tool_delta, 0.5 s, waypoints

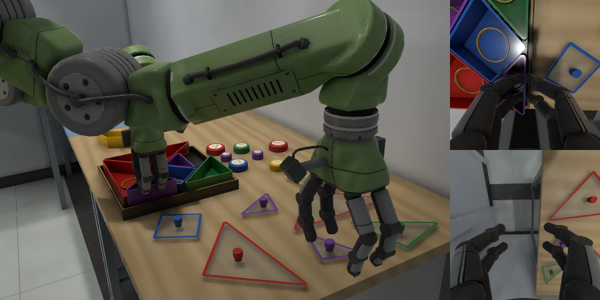R 135 309 443, 0 100 0, -46 0 89, 64, tips 18 -40 147, 18 40 147, -18 40 147, -18 -40 147. L -178 385 793, -1 100 2, 44 2 -90, 0, tips 18 5 145, 18 -7 146, -18 -7 145, -18 6 145. Base. Camera 444, -2 36 93, 100 5 0

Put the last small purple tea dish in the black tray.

R500500500500500500501t500500500i500500500m500500500r500500500 L500500514500500500501t500477486i500533477m500532479r500468478 B500500500
